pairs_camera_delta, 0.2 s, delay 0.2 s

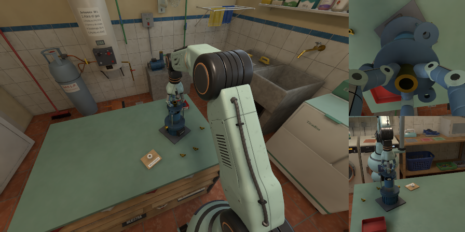R 2 -74 765, 0 70 71, -94 -25 24, 20, tips 0 -18 146, 15 10 146, -15 9 146. Base. Camera 1573, 0 -70 -71

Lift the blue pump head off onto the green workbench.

position x=-5 y=+1 z=-8 grip=-15 thumb thumb_x=+0 thumb_y=+21 thumb_z=-11 index index_x=-22 index_y=-14 index_z=-15 middle middle_x=+24 middle_y=-17 middle_z=-17
